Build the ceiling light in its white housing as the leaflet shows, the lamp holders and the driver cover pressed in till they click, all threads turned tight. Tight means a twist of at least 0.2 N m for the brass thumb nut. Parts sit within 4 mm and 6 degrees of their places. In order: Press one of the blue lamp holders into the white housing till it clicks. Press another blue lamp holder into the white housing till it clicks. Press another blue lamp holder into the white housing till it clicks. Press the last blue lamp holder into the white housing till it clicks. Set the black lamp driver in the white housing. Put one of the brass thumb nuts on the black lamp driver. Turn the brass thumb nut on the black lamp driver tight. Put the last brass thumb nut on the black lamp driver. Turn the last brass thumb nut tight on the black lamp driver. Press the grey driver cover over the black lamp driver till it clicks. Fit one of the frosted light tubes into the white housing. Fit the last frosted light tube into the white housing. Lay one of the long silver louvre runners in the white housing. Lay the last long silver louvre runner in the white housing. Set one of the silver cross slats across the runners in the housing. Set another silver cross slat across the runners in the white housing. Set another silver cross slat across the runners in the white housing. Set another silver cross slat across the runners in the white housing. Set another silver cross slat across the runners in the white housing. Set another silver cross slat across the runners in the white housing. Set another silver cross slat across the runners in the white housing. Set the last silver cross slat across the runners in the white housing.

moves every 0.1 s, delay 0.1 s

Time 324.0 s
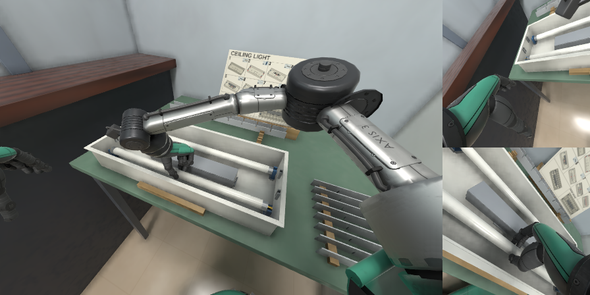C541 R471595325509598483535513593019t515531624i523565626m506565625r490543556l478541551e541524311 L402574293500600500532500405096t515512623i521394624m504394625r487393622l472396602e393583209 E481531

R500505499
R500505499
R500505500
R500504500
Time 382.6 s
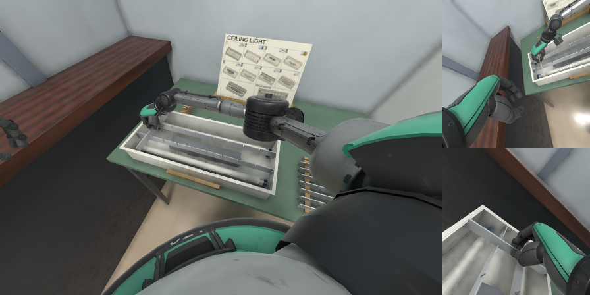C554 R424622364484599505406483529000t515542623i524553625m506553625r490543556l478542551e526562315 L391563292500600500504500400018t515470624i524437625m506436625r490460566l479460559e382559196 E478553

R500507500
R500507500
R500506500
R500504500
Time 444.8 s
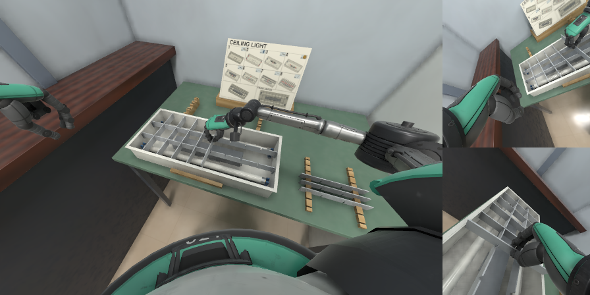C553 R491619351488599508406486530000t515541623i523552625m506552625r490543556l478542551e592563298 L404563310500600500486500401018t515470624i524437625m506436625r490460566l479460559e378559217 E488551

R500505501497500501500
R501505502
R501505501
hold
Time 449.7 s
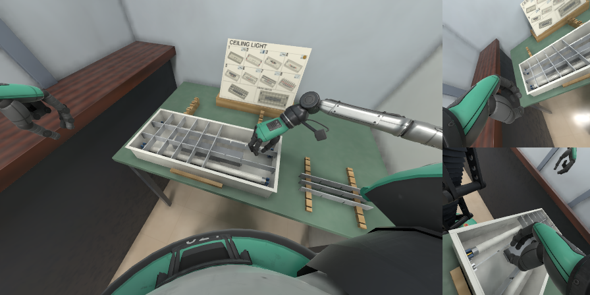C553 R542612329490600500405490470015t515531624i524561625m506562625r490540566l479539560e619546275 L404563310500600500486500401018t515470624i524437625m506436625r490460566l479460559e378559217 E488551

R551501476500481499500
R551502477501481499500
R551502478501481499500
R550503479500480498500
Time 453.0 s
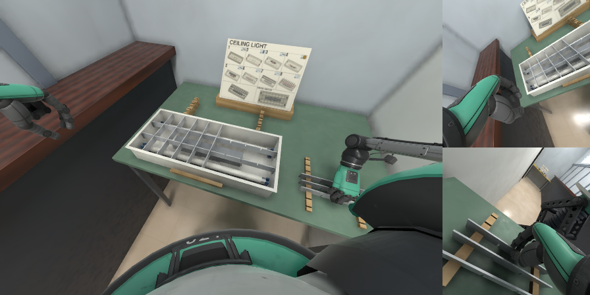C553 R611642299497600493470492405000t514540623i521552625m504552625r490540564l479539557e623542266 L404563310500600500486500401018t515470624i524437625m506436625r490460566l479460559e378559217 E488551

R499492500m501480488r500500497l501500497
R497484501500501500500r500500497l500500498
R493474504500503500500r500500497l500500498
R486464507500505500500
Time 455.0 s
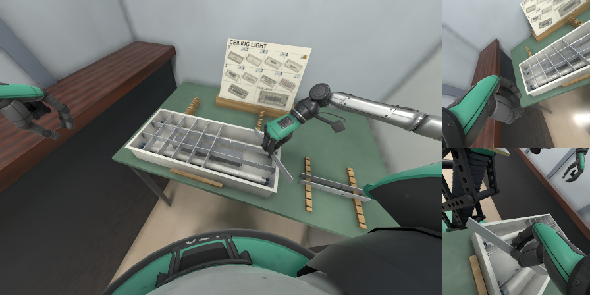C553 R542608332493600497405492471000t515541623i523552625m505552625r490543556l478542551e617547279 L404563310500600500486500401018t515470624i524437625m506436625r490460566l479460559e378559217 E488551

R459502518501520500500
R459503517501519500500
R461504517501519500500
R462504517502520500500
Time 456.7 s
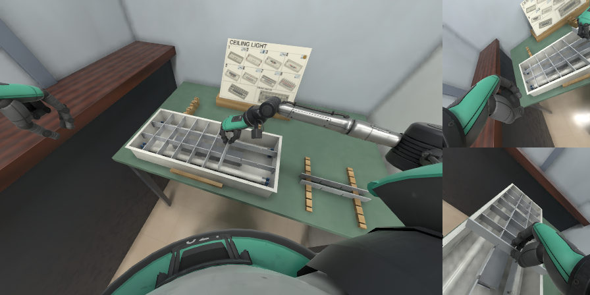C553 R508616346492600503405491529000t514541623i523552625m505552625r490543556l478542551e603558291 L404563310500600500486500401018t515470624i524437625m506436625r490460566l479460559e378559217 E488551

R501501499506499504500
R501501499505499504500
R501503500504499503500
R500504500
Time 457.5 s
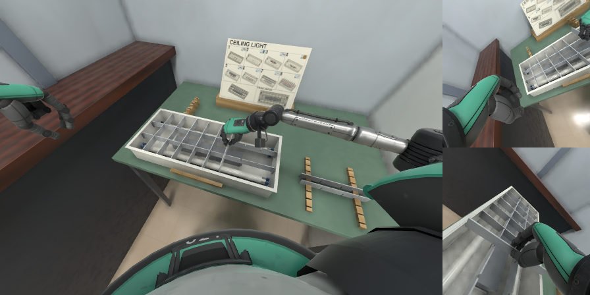C553 R508618346486598511405484527000t514541623i523552625m505552625r490543556l478542551e605559289 L404563310500600500486500401018t515470624i524437625m506436625r490460566l479460559e378559217 E488551

R500502498499500500500
R500504499
R500505501498500501500
R500505501497500501500
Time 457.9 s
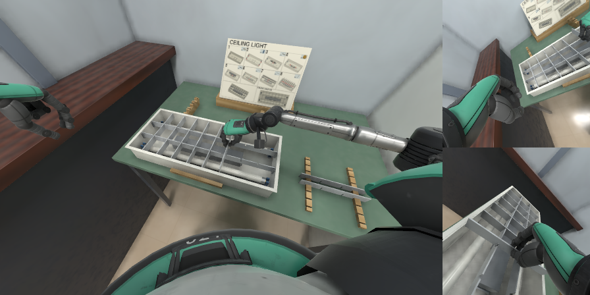C553 R508620346486599509405484527000t514541623i523552625m505552625r490543556l478542551e605559289 L404563310500600500486500401018t515470624i524437625m506436625r490460566l479460559e378559217 E488551

R501505501
R501505501t504536479m499480487
hold
hold
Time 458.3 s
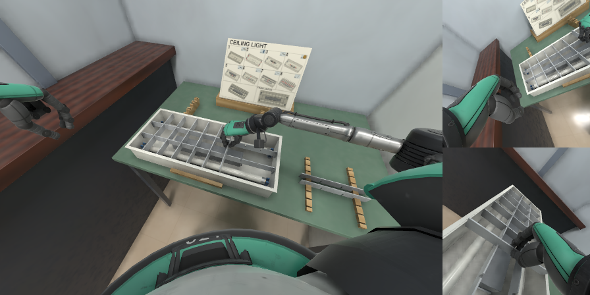C553 R508622346485599507405484527000t514541623i523552625m506552625r490543556l478542551e604560290 L404563310500600500486500401018t515470624i524437625m506436625r490460566l479460559e378559217 E488551

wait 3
R500502500499501501500
R500505500499502501500
R500507500499501501500
R500507500
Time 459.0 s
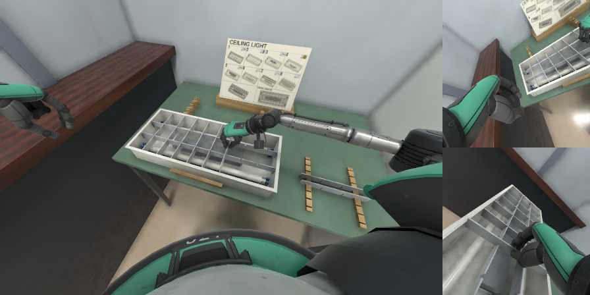C553 R508623346485599507406483529000t514541623i523552625m506552625r490543556l478542551e604561289 L404563310500600500486500401018t515470624i524437625m506436625r490460566l479460559e378559217 E488551

R500506500
R499505500
R499504500
R500503500
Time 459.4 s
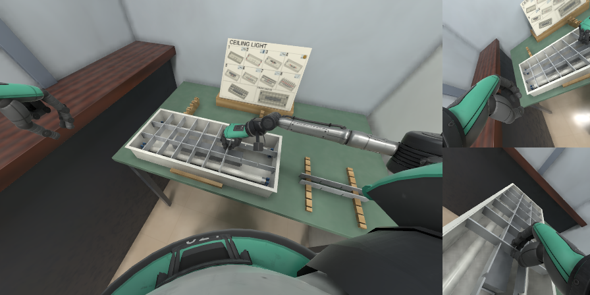C553 R507626346484599506406483529000t514541623i523552625m506552625r490543556l478542551e603562289 L404563310500600500486500401018t515470624i524437625m506436625r490460566l479460559e378559217 E488551

R500502500
hold
hold
hold
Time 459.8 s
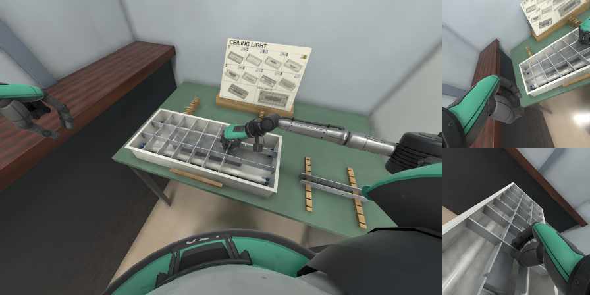C553 R507626346484599506406483529000t514541623i523552625m506552625r490543556l478542551e603562289 L404563310500600500486500401018t515470624i524437625m506436625r490460566l479460559e378559217 E488551

Rt501519492i498489495m499489494
Rt500499500i500499500m500499500
Ri500501500m500501500
Rt500499500i500502500m501502500
Ri500502500m500502500
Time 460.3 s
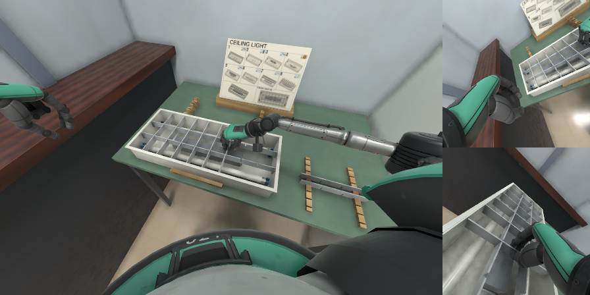C553 R507626346484599506406483529001t514538624i524553626m505553625r490543556l478542551e603562289 L404563310500600500486500401018t515470624i524437625m506436625r490460566l479460559e378559217 E488551

Rt500499500i500503500m500503500
Rt500493500i499508500m500507500r500500503l500498503
Rt501492500r500499504l500499503
Rt501496500i500505500m501505500r500498507l501497504
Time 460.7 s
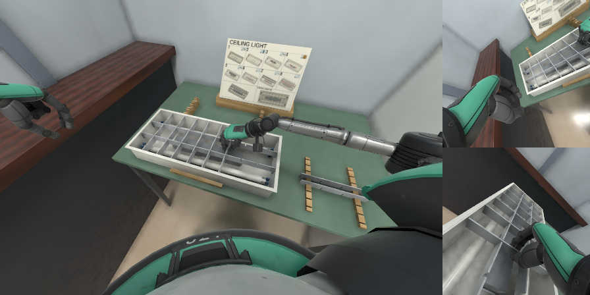C553 R507626346484599506406483529010t514534624i523559625m506558625r490542557l478541552e603562289 L404563310500600500486500401018t515470624i524437625m506436625r490460566l479460559e378559217 E488551

Rr500499504l501499505
Rt500501501r500500504l500500503
Rr500500502l500500503
R500499499r500500502
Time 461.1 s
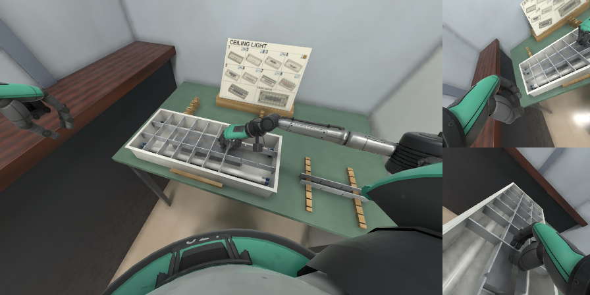C553 R507626346484599506406483529015t515531624i524562625m506562625r490541563l478540557e603562289 L404563310500600500486500401018t515470624i524437625m506436625r490460566l479460559e378559217 E488551

R500497499r500500502
R502493499r500500502l501500501
R504488499500499499500l501500501
R510485497500495499500r500499501
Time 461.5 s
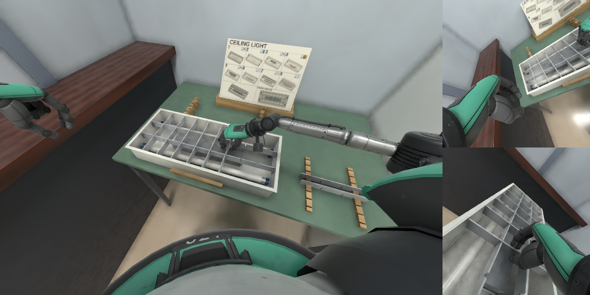C553 R508625346484599506406483529015t515532625i524562625m507562625r490541565l479539559e604561289 L404563310500600500486500401018t515470624i524437625m506436625r490460566l479460559e378559217 E488551

R519485493500490498500
R530487490499486497500
R536489487499483496500
R540492485499481496500
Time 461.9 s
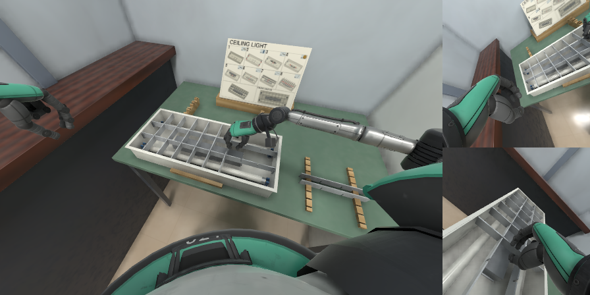C553 R517619343487599504402487514015t515532625i524562625m507562625r490540566l479539559e609556285 L404563310500600500486500401018t515470624i524437625m506436625r490460566l479460559e378559217 E488551

R541493484499480497500
R543495484498480498500
R544496484498480499500
R545497484499480499500
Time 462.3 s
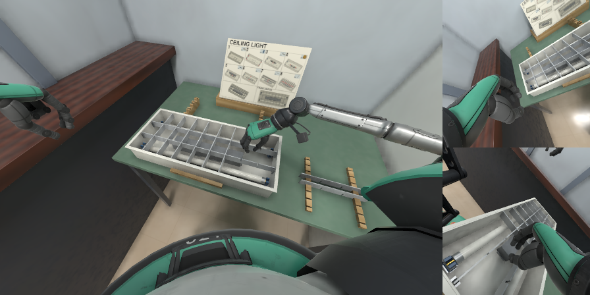C553 R535616336491600500401491486015t515532625i524562625m507562625r490540566l479539559e615551280 L404563310500600500486500401018t515470624i524437625m506436625r490460566l479460559e378559217 E488551

R545498483499480499500
R546499483499479499500
R547501482499479499500
R548502481499480499500
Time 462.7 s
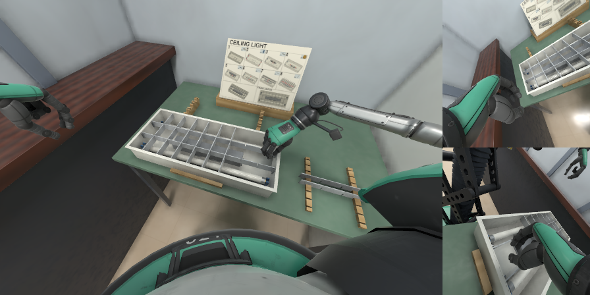C553 R554615329492600498410492458015t515532625i524562625m507562625r490540566l479539559e619546275 L404563310500600500486500401018t515470624i524437625m506436625r490460566l479460559e378559217 E488551

R549502481499480499500
R550503481500480499500
R550504481500480499500
R550505481500480499500
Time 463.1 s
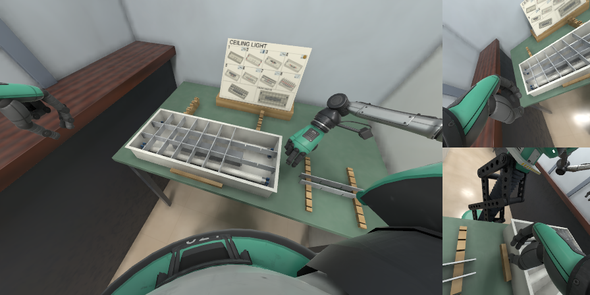C553 R574616322494600497425493434015t515532625i524562625m507562625r490540566l479539559e622541270 L404563310500600500486500401018t515470624i524437625m506436625r490460566l479460559e378559217 E488551

R551506481499480499500
R550508481499480499500
R550511481499480499500
R546517482499481499500
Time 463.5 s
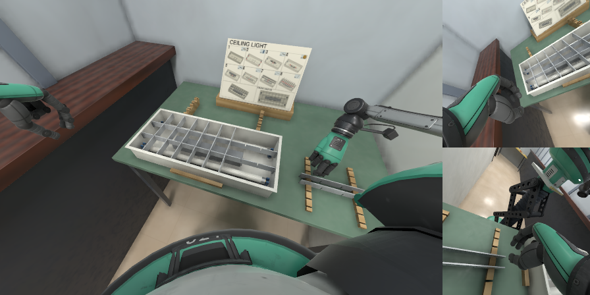C553 R594619314495600495446493416015t515532625i524562625m507562625r490540566l479539559e623538267 L404563310500600500486500401018t515470624i524437625m506436625r490460566l479460559e378559217 E488551

R542525485499483499500
R534533487499487499500
R525537490499490499500
R515534493500493499500
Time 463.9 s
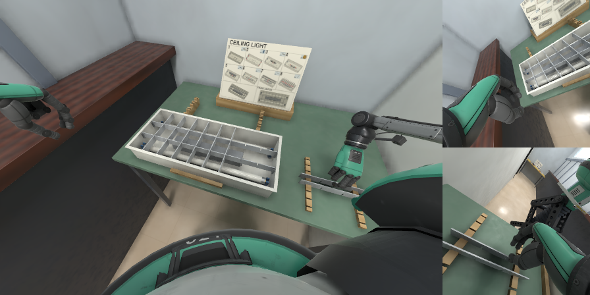C553 R610630308497600493466492406015t515532625i524562625m507562625r490540566l479539559e623542268 L404563310500600500486500401018t515470624i524437625m506436625r490460566l479460559e378559217 E488551

R507527495
R502518498
R500510499
R500505499
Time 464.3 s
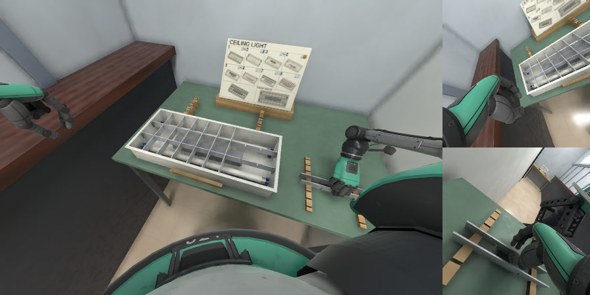C553 R613640307498600493470493405015t515532625i524562625m507562625r490540566l479539559e621546269 L404563310500600500486500401018t515470624i524437625m506436625r490460566l479460559e378559217 E488551

R500502499500500500500
hold
hold
Rt500506500i500495500m500495500
hold
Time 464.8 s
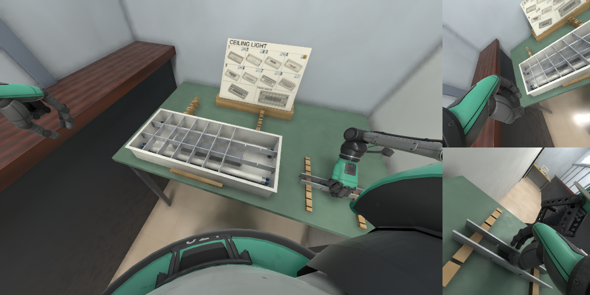C553 R613641306498600493470492405015t515532625i524562625m507562625r490540566l479539559e621546269 L404563310500600500486500401018t515470624i524437625m506436625r490460566l479460559e378559217 E488551

Rt500506500i500494500m500495500
Rt500506500i500494500m500495500
Rt500506500i500494500m500495500
Rt500502500i500495500m500495500
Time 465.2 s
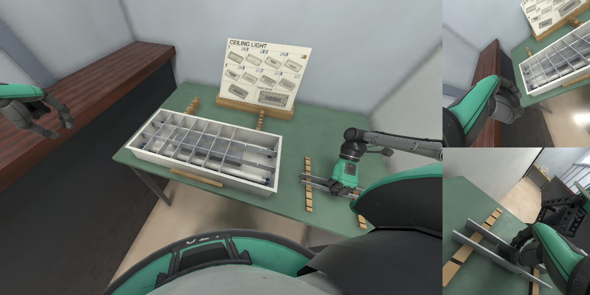C553 R613641307498600493470493405001t515539625i524555626m507555626r490540566l479539559e621546269 L404563310500600500486500401018t515470624i524437625m506436625r490460566l479460559e378559217 E488551

R500497500t502518493i498492496m499493496r500500499l500500499
R500493500t504534482i496485492m498487491r500500497l500500497
R497484502500501500500t507544472i494480488m498482487
R492472503500504500500t507541474r500500497l501500497
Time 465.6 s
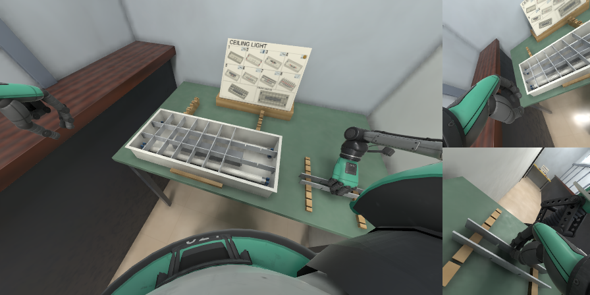C553 R613639307498600493470493405000t515541624i525553625m504553625r490540564l479539557e622544268 L404563310500600500486500401018t515470624i524437625m506436625r490460566l479460559e378559217 E488551

R484463506500507500500i493479489m501480488r500500497l501501498
R478457508500511500500t506540475i493478489r500500497l501501498
R471457511500514500500r500500497l500500498
R467461513499516500500
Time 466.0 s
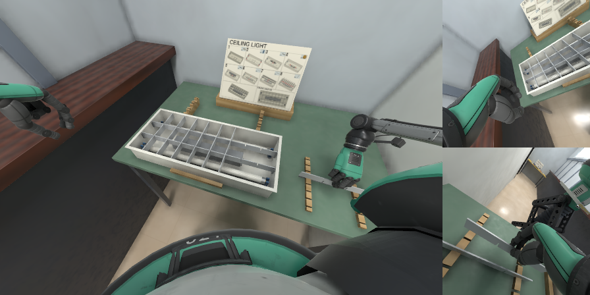C553 R606623309497600494458493409000t515542624i525553625m506554625r490540561l479540555e624537265 L404563310500600500486500401018t515470624i524437625m506436625r490460566l479460559e378559218 E488551

R462470516499517501500r500501497l500500498
R456479519500519501500
R452487521500522500500
R450491521500523500500i493478488r500501498l500501499
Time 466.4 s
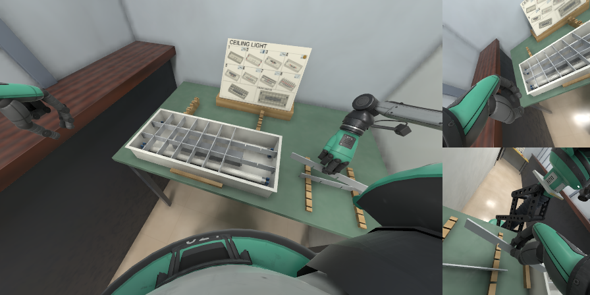C553 R589612316496600494437493423000t515542624i525553626m506554625r490541558l479540552e623537267 L404563310500600500486500401018t515470624i524437625m506436625r490460566l479460559e378559217 E488551

R449493521500523500500
R448494522501524501500e496505510
R448496522501524501500r499502499l500501499
R448497522501525500500
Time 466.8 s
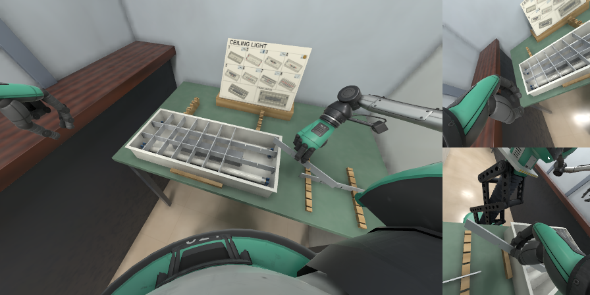C553 R567609325494600496414493449000t515542624i525553625m506554625r490541556l478541551e621541271 L404563310500600500486500401018t515470624i524437625m506436625r490460566l479460559e378559217 E488551

R448499521500526500500
R448500521501527500500
R448502520501529500500
R448505519502530500500
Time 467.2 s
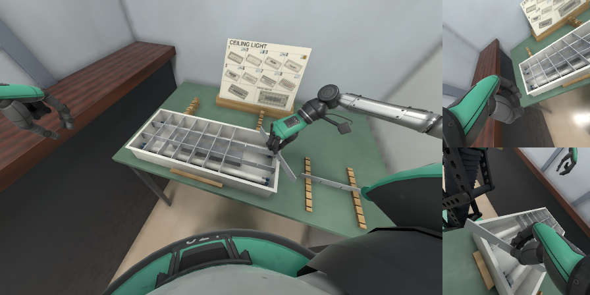C553 R546609334493600498402493484000t515542624i525553625m506554625r490543556l478542551e618546276 L404564310500600500486500401018t515470624i524437625m506436625r490460566l479460559e378559217 E488551

R451508518502529500500
R458511515502526501500
R469512510501520501500
R482511505501511501500
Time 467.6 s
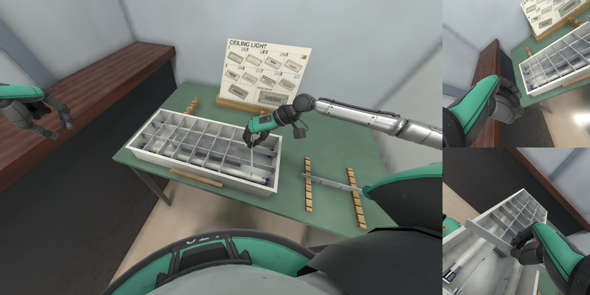C553 R527612340493600501403493523000t515542624i525553625m506554625r490543556l478542551e614551281 L404564310500600500486500401018t515470624i524437625m506436625r490460566l479460559e378559217 E488551

R493508502502505500500
R499504501
hold
hold
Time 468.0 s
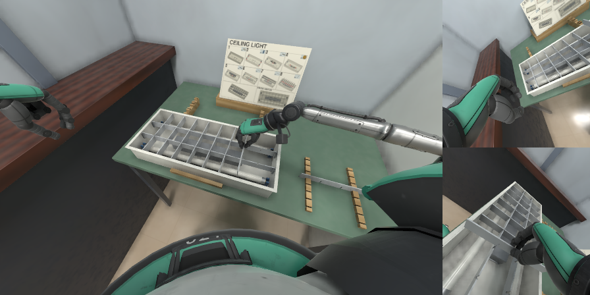C553 R524615341493600503405492530000t515542624i525553625m506554625r490543556l478542551e613552282 L404563310500600500486500401018t515470624i524437625m506436625r490460566l479460559e378559217 E488551

hold
R500500500
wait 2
R501501499501501501500
R502501499503502502500i493477487
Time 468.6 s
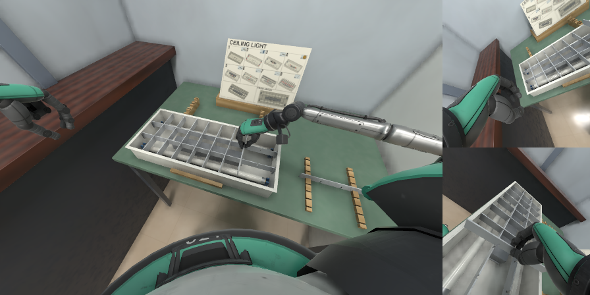C553 R524615341492600503405492530000t515542624i525553625m506554625r490543556l478542551e613552282 L404564310500600500486500401018t515470624i524437625m506436625r490460566l479460559e378559217 E488551

R502502499504502503500
R501502499504501503500
R501503500503501502500
R501504500
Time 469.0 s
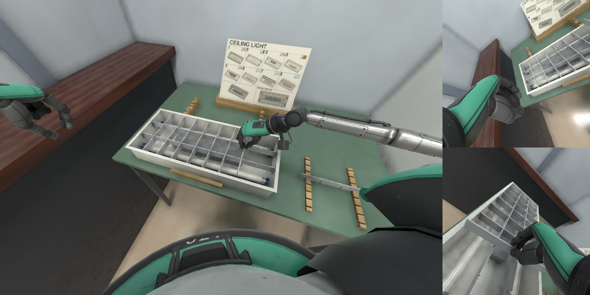C553 R524616341489599509406486531000t515542624i524553625m506554625r490543556l478542551e615551279 L404563310500600500486500401018t515470624i524437625m506436625r490460566l479460559e378559217 E488551

R500504500
R500504499
R499503498
R499502498
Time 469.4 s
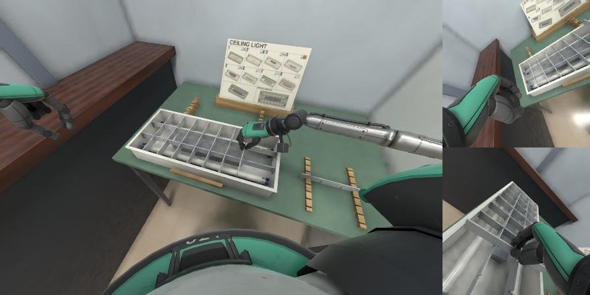C553 R524618341489599509406486532000t515542624i524553625m506554625r490543556l478542551e615552279 L404563310500600500486500401018t515470624i524437625m506436625r490460566l479460559e378559217 E488551

R499502498
R500503499499500500500
R501505500498500500500
R501506501497500501500
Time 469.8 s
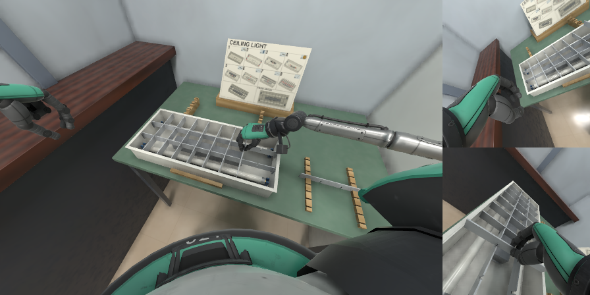C553 R524620341488599508406487532000t515542624i524553625m506554625r490543556l478542551e615553279 L404563310500600500486500401018t515470624i524437625m506436625r490460566l479460559e378559217 E488551

R500506501
R500505501
R500502501499500500500
R500500500
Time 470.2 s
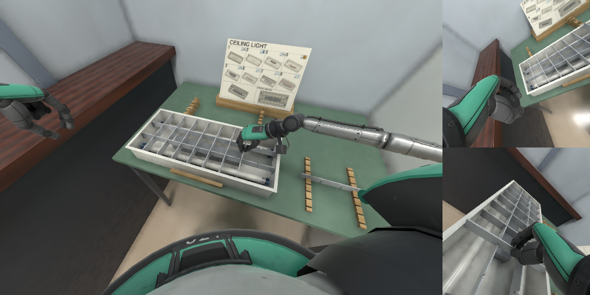C553 R524622341488599505406487532000t515542624i524553625m506554625r490543556l478542551e614554280 L404563310500600500486500401018t515470624i524437625m506436625r490460566l479460559e378559217 E488551

hold
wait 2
R500499500501500500500
R500499500502500500500
R500501499
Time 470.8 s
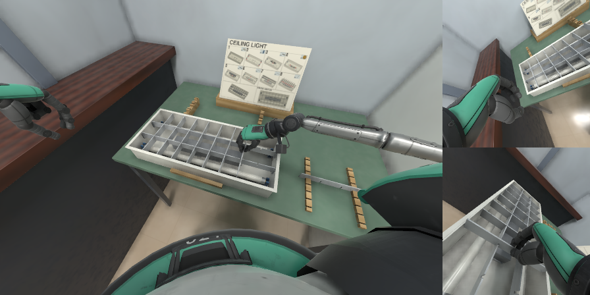C553 R524622341488599506406486532000t515542624i524553625m506554625r490543556l478542551e614554280 L404563310500600500486500401018t515470624i524437625m506436625r490460566l479460559e378559217 E488551

R501504499
R500507500
R500508500t506539476i493476487m498480487
R500507500
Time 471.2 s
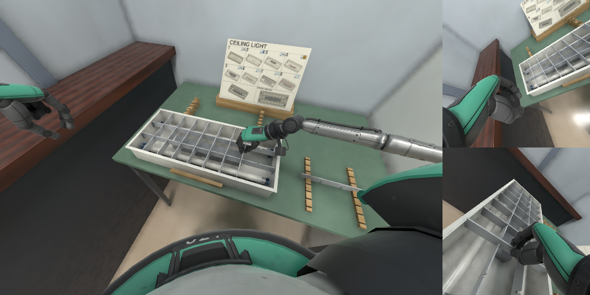C553 R524624341488599506406486532000t515542624i524553625m506554625r490543556l478542551e614555280 L404563310500600500486500401018t515470624i524437625m506436625r490460566l479460559e378559217 E488551

R501506500
R500504500
R500503500e500498502
hold
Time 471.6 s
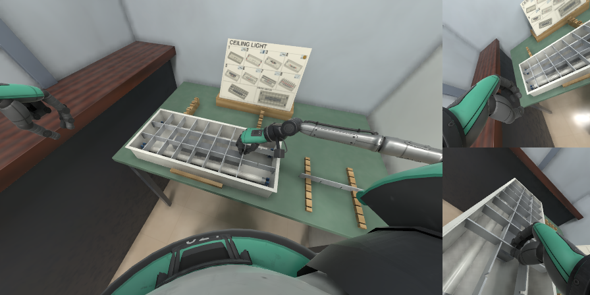C553 R524626341488599506406486532000t515542624i524553625m507554625r490543556l478542551e613555280 L404563310500600500486500401018t515470624i524437625m506436625r490460566l479460559e378559217 E488551

hold
hold
Rt504531484i495482491m498485491
Rt501511496i498494497m499494497
Rt500499500i500501500m499500500
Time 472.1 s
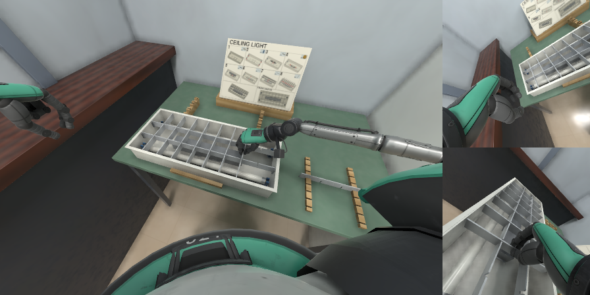C553 R524626341488599507406486532000t515542624i524553625m508554625r490543556l478542551e613555280 L404563310500600500486500401018t515470624i524437625m506436625r490460566l479460559e378559217 E488551

Rt500499500i500501500m499501500
Rt500499500i500501500m500502500
Rt500499500i500502500m500502500
Rt500494499i500505499m500505499r500499501l500499501
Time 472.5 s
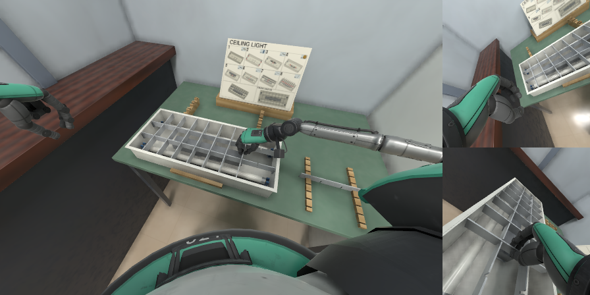C553 R524626341488599507406486532002t515539625i524556626m507556625r490543556l478542551e613555280 L404563310500600500486500401018t515470624i524437625m506436625r490460566l479460559e378559217 E488551

Rt500491499i500507500m500507500r500499502
Rt500493500i500505500m500504500r500498506l501498505
Rt500497500r500499504l501499504
hold
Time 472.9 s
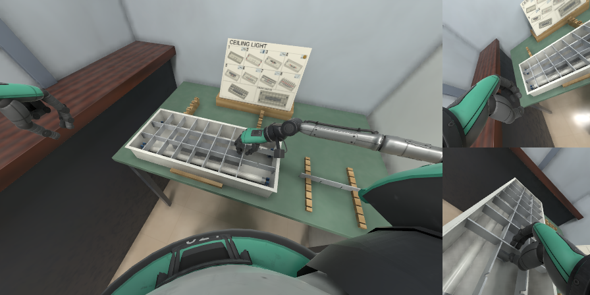C553 R524626341488599507406486532016t515531624i524562625m507562625r490541560l478540554e613555280 L404563310500600500486500401018t515470624i524437625m506436625r490460566l479460559e378559217 E488551

Rr500498503l500499504
Rr500498503
R500498500r500499503l501499503
R500495500r500500502
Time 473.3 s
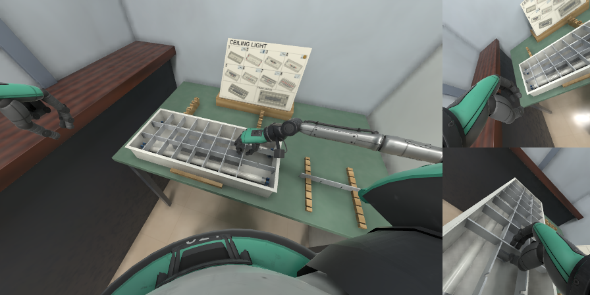C553 R524626341488599507406486532015t515532624i524562625m507562625r490539564l478539558e613554280 L404563310500600500486500401018t515470624i524437625m506436625r490460566l479460559e378559217 E488551

R502489500500501500500
R506483499500503500500r500501501
R514479498499507499500r500501501
R522478498499511498500
